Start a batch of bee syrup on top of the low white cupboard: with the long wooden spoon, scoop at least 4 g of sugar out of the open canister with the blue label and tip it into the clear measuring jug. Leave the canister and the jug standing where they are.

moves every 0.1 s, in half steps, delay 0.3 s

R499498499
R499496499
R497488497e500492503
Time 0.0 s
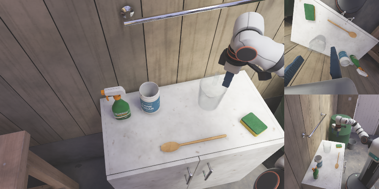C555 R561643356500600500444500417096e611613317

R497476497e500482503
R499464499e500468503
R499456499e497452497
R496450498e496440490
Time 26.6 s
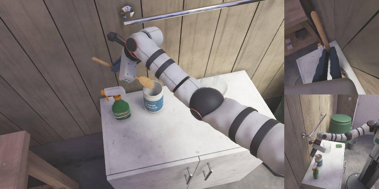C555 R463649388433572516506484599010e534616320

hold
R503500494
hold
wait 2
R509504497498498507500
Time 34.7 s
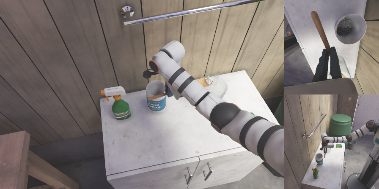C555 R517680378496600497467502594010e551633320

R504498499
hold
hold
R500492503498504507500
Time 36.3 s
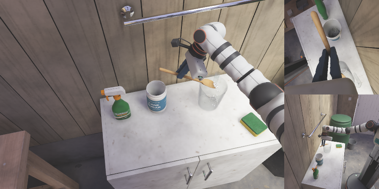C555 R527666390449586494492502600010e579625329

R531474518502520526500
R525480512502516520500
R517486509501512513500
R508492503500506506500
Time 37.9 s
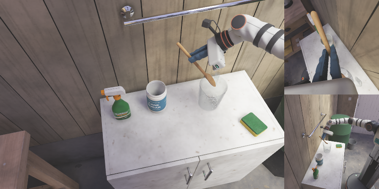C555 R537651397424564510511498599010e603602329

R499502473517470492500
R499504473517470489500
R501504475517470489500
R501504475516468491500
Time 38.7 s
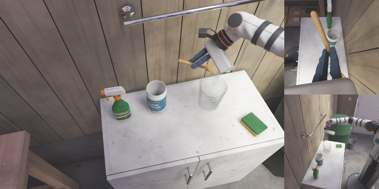C555 R537652388432574495465474590010e603602329

R502512470513466493500
R504516469513466493500
R504518469511468495500
R505520468510468493500
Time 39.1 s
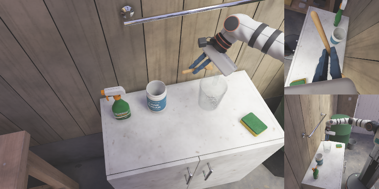C555 R537654383439578488443467575010e603603329

R505522465510466493500
R504524463509466495500
R505528462509466495500
R507530461509466495500
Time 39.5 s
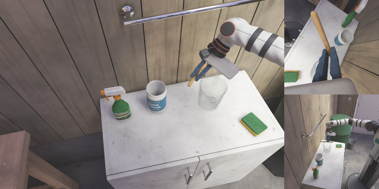C555 R538658377445582481427464558010e602606328

R508534459507464496500
R511536459507464496500
R514538459509466495500
R514540459509466495500
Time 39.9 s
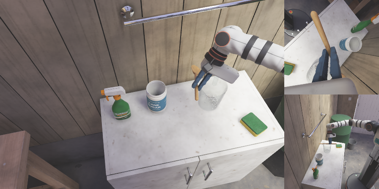C555 R539665369456586473412464530010e603608328

R517542459509466495500
R512532469506474495500
R505512485503488497500
R500500494
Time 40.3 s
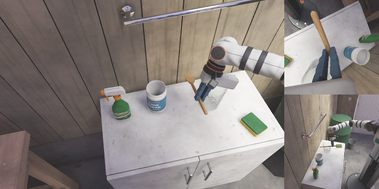C555 R542673362466588468406466506010e603612326

hold
hold
R509518483504486499500
R518538469507470496500
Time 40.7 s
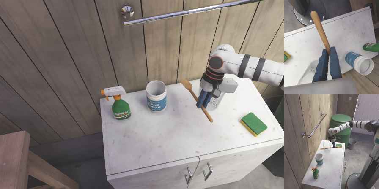C555 R544678357473590466406468490010e604613325

R519544465510466496500
R519542468511466498500
R521540470511466498500
R519540471511466498500
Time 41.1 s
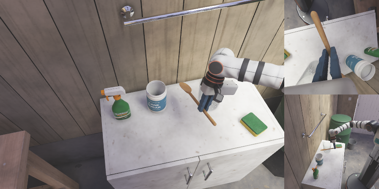C555 R546682353478591466407469479010e605615324

R516538474511466500500
R515536475511466500500
R513532479511466500500
R512530481511466503500
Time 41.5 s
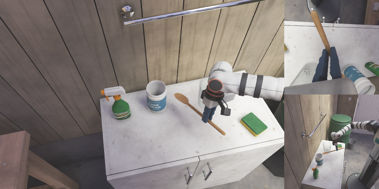C555 R550691348487594468415473455010e607620321

R509530483511466503500
R508528485511468503500
R505526485511468506500
R505526487511466506500
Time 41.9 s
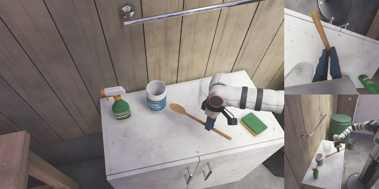C555 R554699343494596474433477430010e609625317

R502524493511466506500
R500522494511468506500
R500522494513468505500
R499522496513466505500
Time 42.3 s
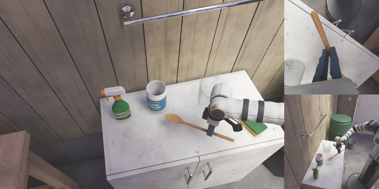C555 R555706340496598481454481413010e610631311

R497522497510466505500
R497522500510466505500
R497522503513468505500
R497522503513468505500
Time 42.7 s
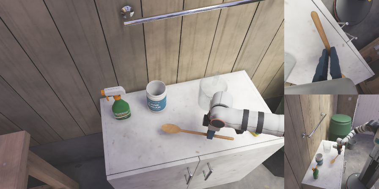C555 R556711339496599488480488403010e609637305

R499524501510470502500
R499526501507474502500
R499532501506484503500
R499536501
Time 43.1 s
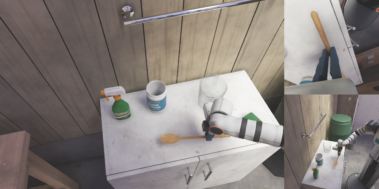C555 R555716340495600495506496400010e608642299

R499530499503500500500
R497518497
R497508497
hold
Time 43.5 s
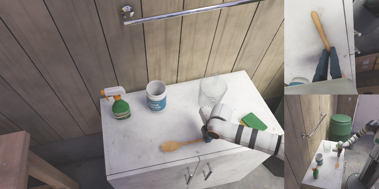C555 R555723340494600498519499402010e604647295

hold
hold
hold
hold
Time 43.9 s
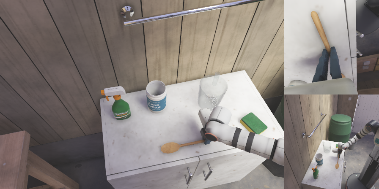C555 R555726340494600499519500402010e602649293

R499500501
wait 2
R497498500
hold
R499500499500500500537
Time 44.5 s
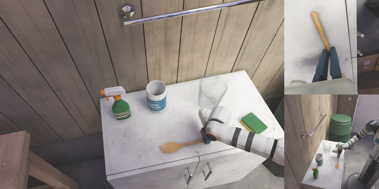C555 R555726340494600499519500402010e602649293

hold
hold
R499498499
hold
hold
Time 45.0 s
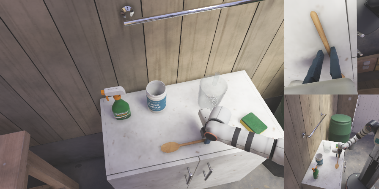C555 R555726340494600499519500402039e602649293

R499496499
R499478499
R496458498
R489442502
R483432508
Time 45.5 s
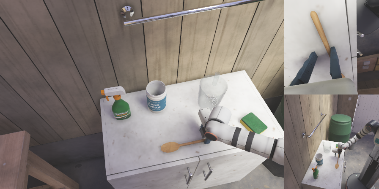C555 R555725340494600499519500402048e602648293

R475424515
R473422518
R477434513
R481452509
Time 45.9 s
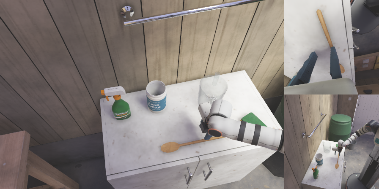C555 R553713341494600500519501402048e607642299

R490474504
hold
R499498499
hold
